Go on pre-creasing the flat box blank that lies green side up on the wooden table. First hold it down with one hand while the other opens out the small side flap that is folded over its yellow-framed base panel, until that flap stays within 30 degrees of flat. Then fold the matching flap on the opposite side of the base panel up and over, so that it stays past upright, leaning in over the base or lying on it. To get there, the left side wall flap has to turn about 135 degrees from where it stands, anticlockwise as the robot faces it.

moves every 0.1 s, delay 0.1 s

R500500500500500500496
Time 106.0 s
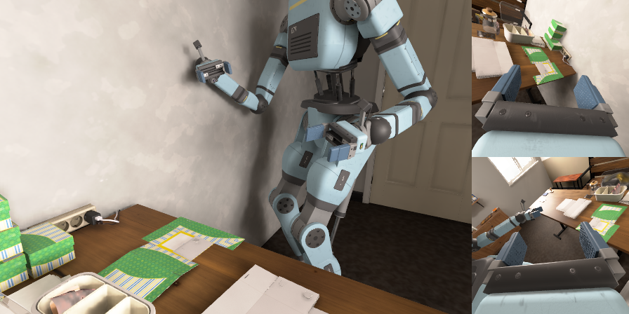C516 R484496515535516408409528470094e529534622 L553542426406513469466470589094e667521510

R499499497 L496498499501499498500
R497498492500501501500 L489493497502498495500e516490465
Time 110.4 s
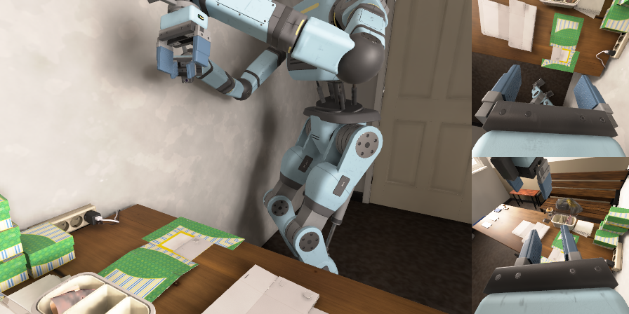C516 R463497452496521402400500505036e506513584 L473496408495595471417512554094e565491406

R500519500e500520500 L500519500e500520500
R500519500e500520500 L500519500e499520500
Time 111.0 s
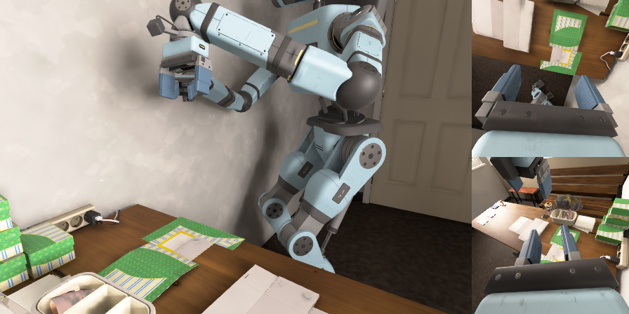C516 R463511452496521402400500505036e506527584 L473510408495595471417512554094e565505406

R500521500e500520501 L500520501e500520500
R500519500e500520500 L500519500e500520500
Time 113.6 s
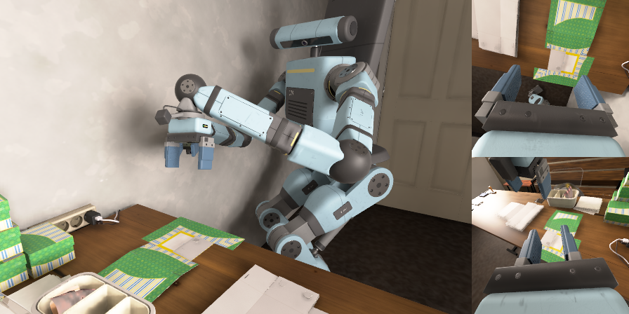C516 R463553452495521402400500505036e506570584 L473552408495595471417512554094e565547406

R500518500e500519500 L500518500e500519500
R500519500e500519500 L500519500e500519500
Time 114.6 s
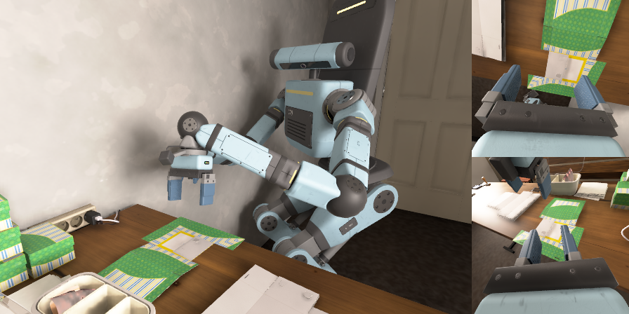C516 R463575452495521402400500505036e506591584 L473574408495595471417512554094e565569406

R500520500e500520500 L500520500e500520500
R500520500e500520500 L500520500e500520500
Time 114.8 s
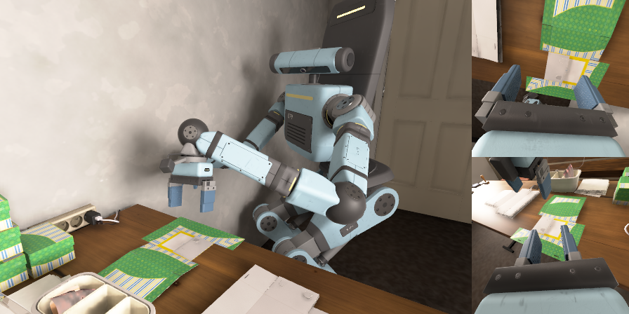C516 R463579452495521402400500505036e506596584 L473578408495595471417512554094e565573406

R500520500e500520500 L500520500e500520500
R500519500e500520500 L500519500e500520500
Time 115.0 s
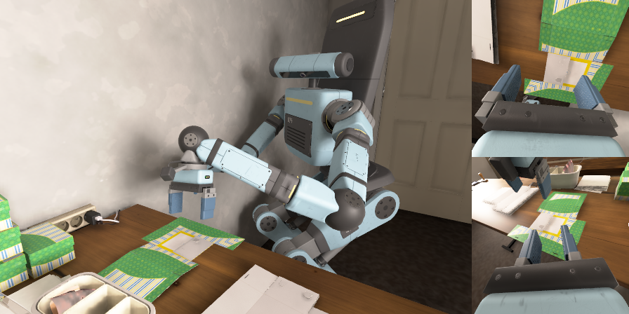C516 R463584452495521402400500505036e506600584 L473583408495595471417512554094e565578406

R500519500e500520500 L500519500e499520500
R500517500e499519499 L500517500e499519500
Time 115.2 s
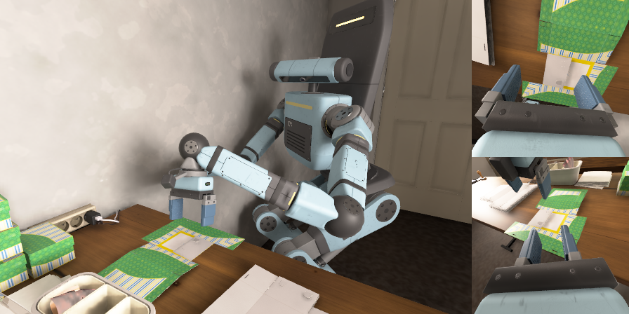C516 R463588452495521402400500505036e506605584 L473587408495595471417512554094e565582406

R500513500e498516499 L500513500e498516500
R500507500e499509500 L500507500e499510500
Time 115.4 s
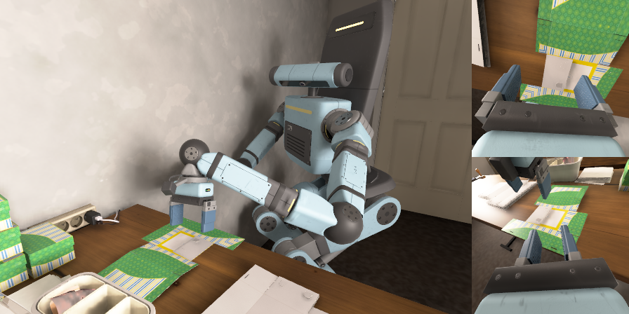C516 R463592452495521402400500505036e506609584 L473591408495595471417512554094e565587406

hold
hold
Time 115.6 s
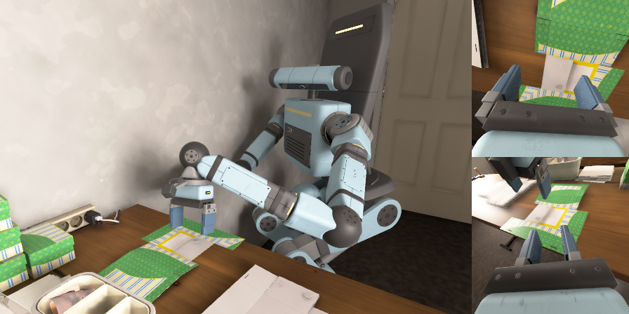C516 R463593452495521402400500505036e506611584 L473592408495595471417512554094e565589406

hold
hold
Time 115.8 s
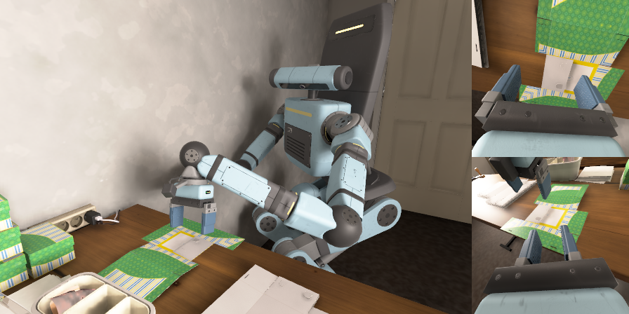C516 R463593452495521402400500505036e506611584 L473592408495595471417512554094e565589406

hold
R500510491e500496495 L498514499e505495495
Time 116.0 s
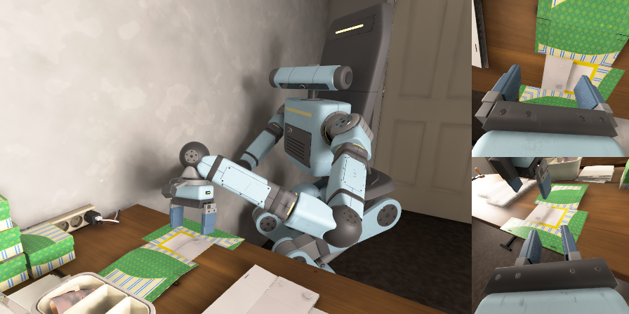C516 R463593452495521402400500505036e506611584 L473592408495595471417512554094e565589406

R499520482e496489492 L496527497e509490491
R498525481e494488493 L496530495500500500500e510491492
